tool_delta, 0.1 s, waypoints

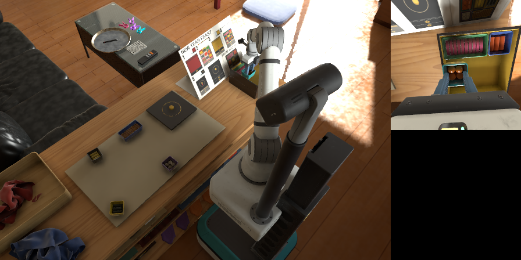R 291 1172 1251, 1 100 1, 70 -1 71, 34. Base. Camera 1308, 0 81 59, 100 0 0

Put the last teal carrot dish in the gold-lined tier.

R500500529501501500504 B501500500
